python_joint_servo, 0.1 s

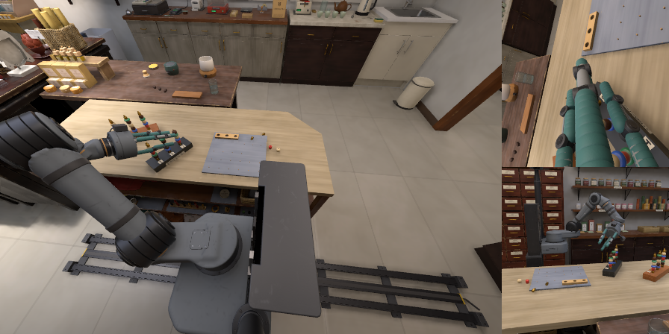R joints -6 40 33 107 -96 90 125, 346 -390 157, -58 -70 -41, -70 69 -20, 42. Torso joints 677. Camera -53 96 661, 6 -59 -81, -100 -10 0
arm.servo_j([-0.113, 0.698, 0.583, 1.869, -1.681, 1.568, 2.186])
arm.gripper.move(0.042)
torso.move(0.677)

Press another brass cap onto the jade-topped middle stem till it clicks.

arm.servo_j([-0.073, 0.837, 0.449, 1.970, -1.576, 1.303, 2.440])
